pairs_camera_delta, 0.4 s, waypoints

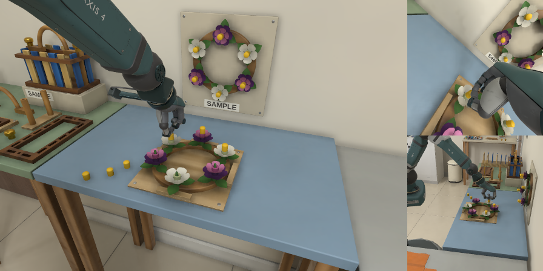R -82 -3 669, -1 85 53, 39 -49 78, 0, tips 17 39 106, 19 51 107, 6 44 74. Base. Camera 407, 2 -85 -52

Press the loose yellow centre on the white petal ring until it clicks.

position x=-1 y=+13 z=+6 rotation rx=-0.5 ry=-0.2 rz=+0.1 grip=+1 thumb thumb_x=+0 thumb_y=+3 thumb_z=+1 index index_x=+0 index_y=+0 index_z=+1 middle middle_x=-1 middle_y=+0 middle_z=+0 | base forward=+0 left=+0 turn_left=+0.0
